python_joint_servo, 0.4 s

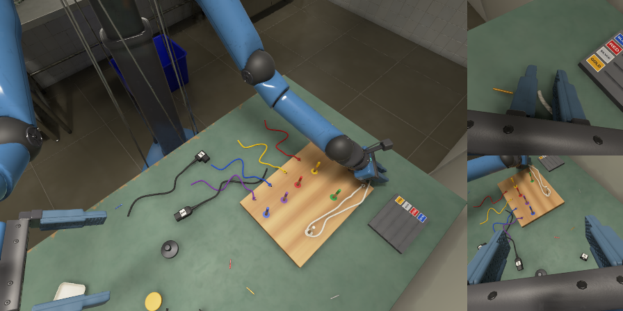R joints 7 57 71 61 -112 122, 691 -103 416, 8 81 -58, 100 -10 0, 94. L joints 25 37 40 -46 -40 -118, 662 606 30, 39 69 -61, 87 -49 0, 23. Torso joints 728. Base. Camera 811 56 762, -48 17 -86, 38 92 -3
right.servo_j([0.115, 1.002, 1.240, 1.071, -1.952, 2.136])
right.gripper.move(0.094)
left.servo_j([0.443, 0.645, 0.695, -0.807, -0.691, -2.055])
left.gripper.move(0.023)
torso.move(0.728)
base.move(0.000, 0.000, 0.000)

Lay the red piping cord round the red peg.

left.servo_j([0.441, 0.647, 0.689, -0.811, -0.691, -2.049])
